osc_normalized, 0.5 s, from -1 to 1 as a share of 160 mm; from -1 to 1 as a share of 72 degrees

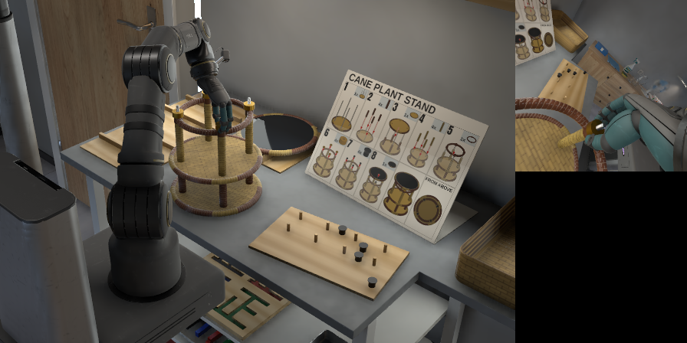R 437 175 244, 0 0 -100, -31 -95 0, 23, tips 14 21 105, 18 57 106, 4 55 106. Base. Camera -543 -833 1005, 62 57 -53, 68 -74 1

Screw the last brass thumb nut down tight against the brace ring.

[0.003, 0.000, -0.002, 0.002, 0.002, 0.807, 0.12, -0.004, -0.046, 0.002, -0.001, 0.038, 0.002, -0.001, 0.059, 0.002, 0.000, 0.000, 0.000]
